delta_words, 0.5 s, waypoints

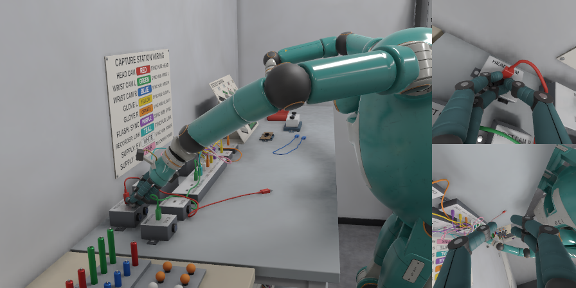R 205 270 1669, -7 67 -74, 92 -25 -30, 23, tips 0 -21 145, 12 19 147, -12 19 147. L -228 412 1118, -70 70 15, -6 -27 96, 0, tips 0 8 143, 12 -10 145, -12 3 143. Base. Camera 1275, -1 24 97, 100 3 0

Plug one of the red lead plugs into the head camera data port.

R right 0 close 1t500501499i500500500m500500500 L right 2 up 7 near 1 tipaway 0 open 28t500513502i500490501m500471504 B500500500
